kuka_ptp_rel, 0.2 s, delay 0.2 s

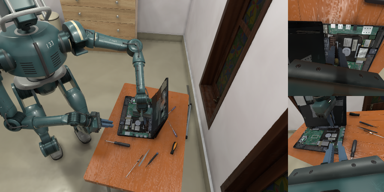R joints 18 2 -55 88 -148 37 -18, 399 191 131, 34 81 -47, 92 -40 -1, 14. L joints 73 57 -107 85 75 -58 161, 469 380 80, 7 8 -99, -81 -58 -10, 9. Torso joints 230. Base. Camera 1032 -117 1069, -53 46 -71, 61 79 5

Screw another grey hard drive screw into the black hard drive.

R: PTP_REL {A1 0.02, A2 -0.02, A3 -0.08, A4 -0.35, A5 0.14, A6 -0.28, A7 -0.16}
L: PTP_REL {A1 1.55, A2 -0.60, A3 -2.97, A4 -0.78, A5 1.78, A6 1.92, A7 -22.65}
L: GRIP(0.0)
SET_torso({t1 1.6})
